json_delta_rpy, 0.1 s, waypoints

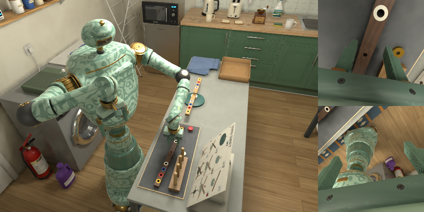R 371 -225 442, 0 0 -100, 0 -100 0, 110. L 423 109 69, -1 2 -100, 88 47 0, 46. Base. Camera 994 -567 1127, -54 54 -65, 72 69 -3

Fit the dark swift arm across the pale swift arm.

{"right": {"position": {"x": -0.5, "y": 0.4, "z": 0.2}, "rotation": {"roll": -0.1, "pitch": 0.0, "yaw": 0.0}}, "left": {"position": {"x": 0.1, "y": 0.3, "z": -4.1}, "rotation": {"roll": 0.0, "pitch": -0.1, "yaw": -0.3}}, "base": {"forward": 0.2, "left": -0.1, "turn_left": 0.0}}
